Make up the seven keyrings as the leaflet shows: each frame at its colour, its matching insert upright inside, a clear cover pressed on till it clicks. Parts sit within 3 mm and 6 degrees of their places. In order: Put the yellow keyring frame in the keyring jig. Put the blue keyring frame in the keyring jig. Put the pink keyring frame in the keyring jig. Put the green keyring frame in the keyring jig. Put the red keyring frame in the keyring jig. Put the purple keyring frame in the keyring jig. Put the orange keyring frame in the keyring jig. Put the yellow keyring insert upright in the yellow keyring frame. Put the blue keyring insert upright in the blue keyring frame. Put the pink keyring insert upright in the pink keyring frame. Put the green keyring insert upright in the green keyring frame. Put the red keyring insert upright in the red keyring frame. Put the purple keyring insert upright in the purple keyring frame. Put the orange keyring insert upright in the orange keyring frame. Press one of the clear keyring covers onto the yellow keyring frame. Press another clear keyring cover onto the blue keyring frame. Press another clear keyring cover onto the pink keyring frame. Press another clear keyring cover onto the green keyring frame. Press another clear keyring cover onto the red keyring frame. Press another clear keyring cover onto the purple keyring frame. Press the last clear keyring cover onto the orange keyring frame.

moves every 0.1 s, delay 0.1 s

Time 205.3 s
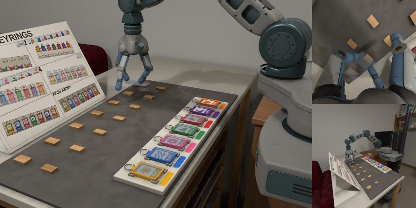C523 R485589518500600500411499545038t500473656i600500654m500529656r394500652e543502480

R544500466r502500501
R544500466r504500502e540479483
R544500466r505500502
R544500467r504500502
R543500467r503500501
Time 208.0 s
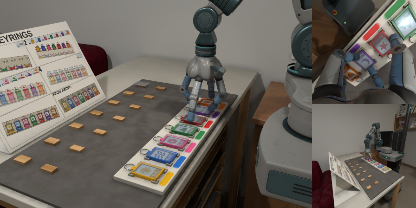C523 R539598476500600500411500545038t500472656i598500656m500529656r402500656e585481459

hold
R500502500
R500499500
R500497500
R500496500
R500497500
hold
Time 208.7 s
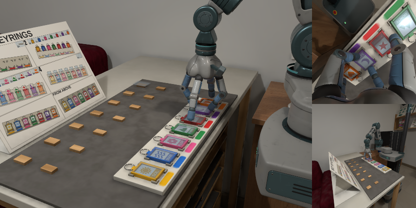C523 R539597476500600500411500545038t500472656i598500656m500529656r402500656e586480459

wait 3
R500501500
R500503500
R500503500
R500502500
R500501500
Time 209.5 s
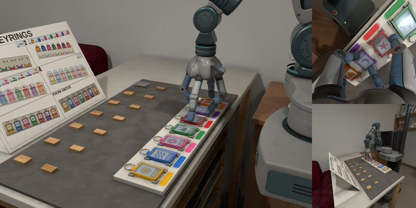C523 R539598476500600500411500545038t500472656i598500656m500529656r402500656e586480459

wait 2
Rt500503499i502500499m500496498r498500499
Rt500498500i512500493m500501500r488500494
R500500500t500492501i521500487m500507501r482500489
Rt500491501i519500488m500509501r480500487
Rt500491502i514500490m500509502r484500489
Rt500496501i509500492m500505501r490500492
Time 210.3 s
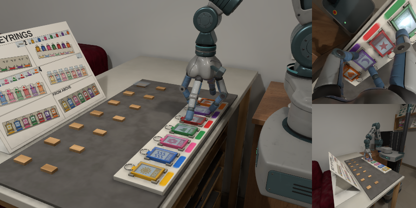C523 R539598476500600500411500545048t500466657i615500646m500533657r387500647e586481459

R500495500t500499500m500502500r494500495
R499487500
R494480507
R485477520
R476481532
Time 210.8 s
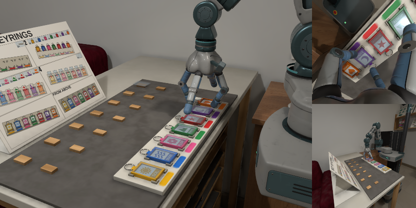C523 R538593477500600500411500545056t500463657i624500638m500538657r376500639e588480458

R471491539e477509517
R468498543e470514522
R467500544m500499500e467516524
R467500544501499500500
R467501543
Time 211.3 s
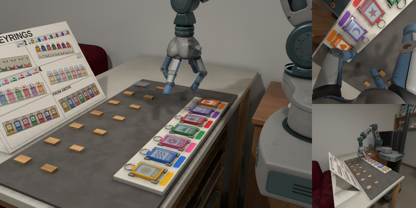C523 R523588498500600499411501545056t500463657i624500638m500538657r376500638e576485468

R467501543
R467501544
R467500544
R467500544
R467502542
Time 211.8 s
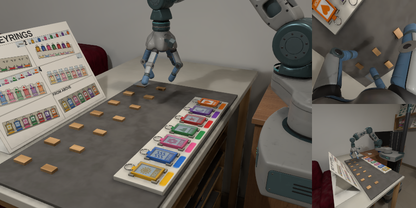C523 R506588521501600499410501544056t500463657i624500638m500537657r376500638e559496481

R468504541
R472507535
R479511527
R486512517
R492510510
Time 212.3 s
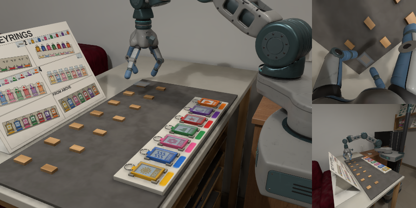C523 R491591540501600499410501544056t500463657i624500638m500537657r376500638e542512492

R496507505
hold
hold
hold
hold
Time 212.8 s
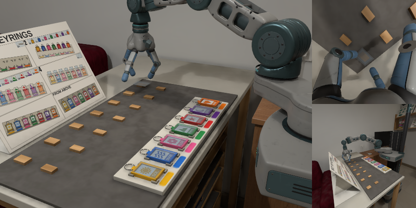C523 R489594543500600500410500544056t500463657i624500638m500537657r376500638e540517493

hold
R500505500
R500511500500501500500
R500514500
R500513500e501508503
R500509500
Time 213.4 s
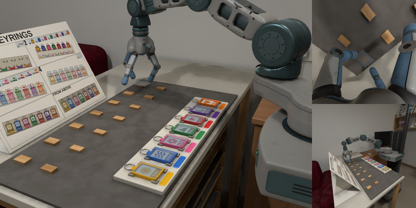C523 R489597543500600500411500545056t500463657i624500638m500537657r376500638e539518493

R500506500
R499503500
hold
hold
hold
hold
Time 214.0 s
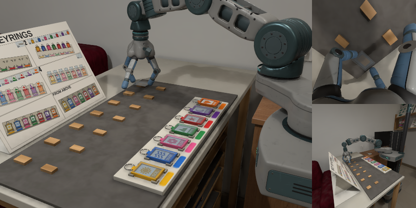C523 R489600543500600500411500545056t500463657i624500638m500537657r376500638e539520494

Rt500504500m500496500
hold
Rt500504500
Rt500504500m500496500
Rt500502500m500496500
Rt500501500m500499500
Rt500504498i498500502m500494498r501500501
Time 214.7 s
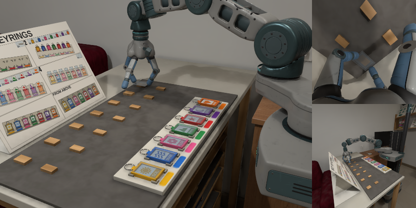C523 R489600543500600500411500545046t500468657i624500638m500533657r376500638e539520494

Rt500507498i495500504m500491497r506500505
Ri493500506r507500506
Ri493500505r507500506
Ri493500505r507500505
R500501500i493500505r507500505
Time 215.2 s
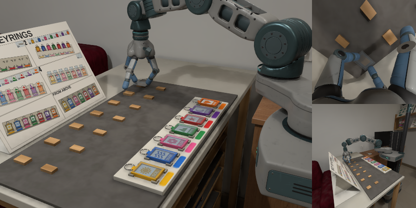C523 R489600543500600500411500545038t500472656i618500643m500528656r382500644e539520494

Ri494500504r507500505
R500496500i494500504r507500505
R500488500i494500504r507500505
R505478495
R515469487i495500503
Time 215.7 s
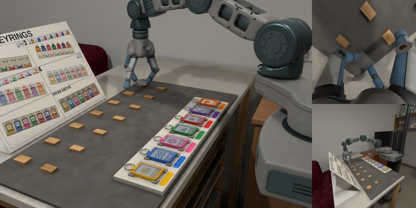C523 R489598543500600500411500545038t500472656i609500649m500528656r392500651e540519494

R527472477i495500503r499500499
R536484469i495500503
R541496464i495500503
R542499463i495500503r502500501
R543500463i495500503r504500502
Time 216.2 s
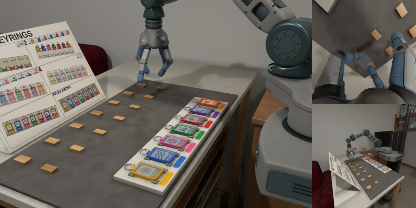C523 R503588531500600501411499545038t500472656i602500653m500528656r393500652e555500485

R543500463e540479479
R542500463r504500502e539481478
R542499463r504500502
R541500463
R541500463r504500502
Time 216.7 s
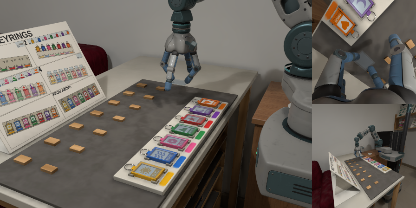C523 R526588511500600501411499545038t500472656i597500656m500528656r398500654e576487473

R538502467
R531505472
R523508479
R517510486
R511509491
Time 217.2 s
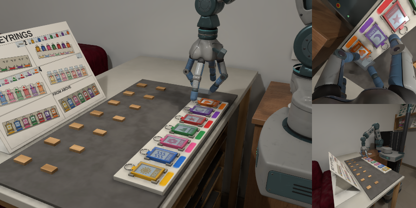C523 R544590495500600501411499545038t500471656i597500656m500528656r402500656e591481463

R506508495
R503505497
hold
hold
hold
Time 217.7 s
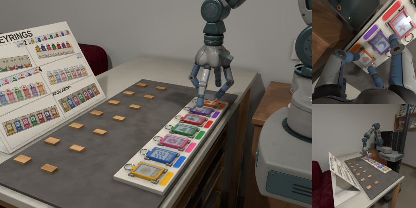C523 R547593492500600500411500545038t500472656i597500656m500528656r402500656e592481462

hold
hold
R499506500
R499512501
R500514501
R500511500
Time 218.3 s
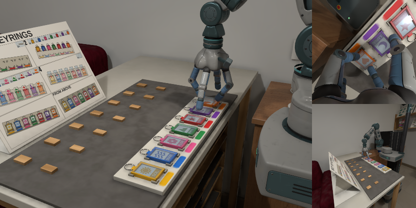C523 R547597493500600500411500545038t500472656i597500656m500528656r402500656e590481463

R500506500
R500505500
hold
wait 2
R500502500
R500499500
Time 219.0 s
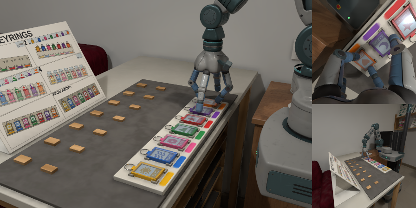C523 R547598493500600500411500545038t500471656i597500656m500528656r402500656e589482464

R500497500
R500496500
hold
hold
hold
hold
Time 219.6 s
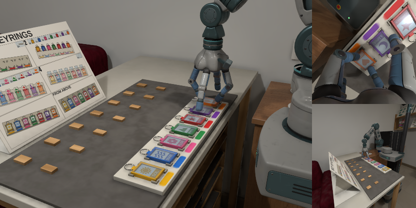C523 R547597493500600500411500545038t500471656i597500656m500528656r402500656e590482464

hold
R500501500
R500502500
R500503500
R500503500
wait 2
Rt500502499i503500498m500496498r498500499
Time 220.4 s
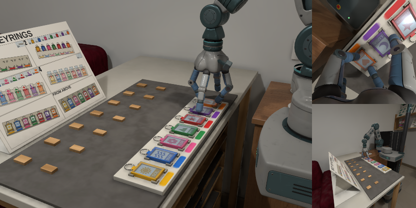C523 R547598493500600500411500545038t500472656i597500656m500528656r402500656e589482464

R500500500t500497500i513500493m500502500r488500493
Rt500491501i521500487m500509501r480500487
Rt500489501i519500487m500511501r483500489
Rt500491501i514500490m500509501r486500490
Ri510500492m500505501r491500493
Rt500499500r493500494
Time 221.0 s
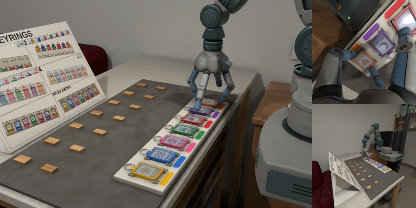C523 R547598493500600500411500545057t500461657i618500643m500537657r383500644e589482464

hold
R500495500
R500487500
R500474499
R500461498
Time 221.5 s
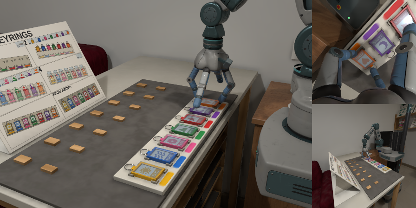C523 R547595493500600500411500545060t500460657i624500638m500539658r376500638e591481463

R500453496
R501453494
R501459492
R501468492
R500477494
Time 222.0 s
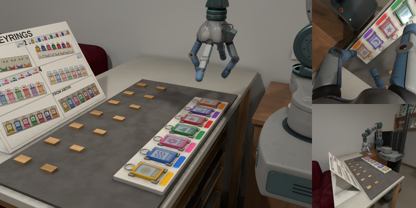C523 R547573490500600501411499545060t500460657i624500638m500539658r376500638e603478454

R500486496
R500492497
hold
hold
hold
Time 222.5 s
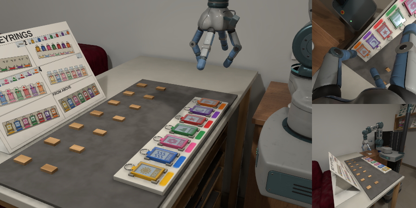C523 R547566488500600500411500545060t500460657i624500638m500539658r376500638e606478452

hold
hold
hold
hold
hold
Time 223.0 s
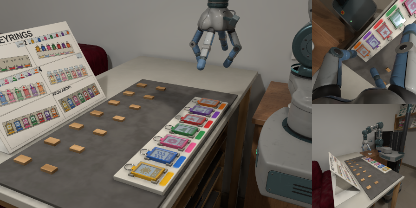C523 R547566488500600500411500545060t500460657i624500638m500539658r376500638e606478452

hold
hold
hold
hold
hold
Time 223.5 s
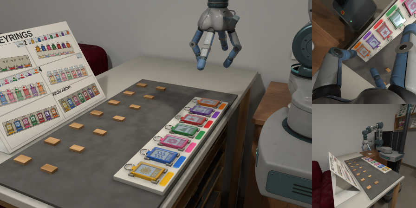C523 R547566488500600500411500545060t500460657i624500638m500539658r376500638e606478452

done
